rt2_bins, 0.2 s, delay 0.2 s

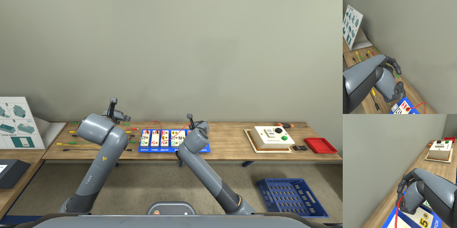R 512 -126 111, 65 33 -68, 32 -93 -15, 0, tips 17 37 107, 24 49 108, 6 44 70, -13 41 62. L 487 221 214, 58 -42 -70, -45 -88 16, 9, tips 17 -28 107, 26 -64 109, 6 -44 75, -13 -40 67. Base. Head 0 48. Camera 129 0 625, 67 0 -74, 0 -100 0

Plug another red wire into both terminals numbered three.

0 125 119 147 133 109 93 255 128 128 128 128 128 128 128 128 128 128 128 128 128 128 128 128 128 128 230 128 128 128 128 128 128 128 128 128 128 128 128 128 128 128 128 128
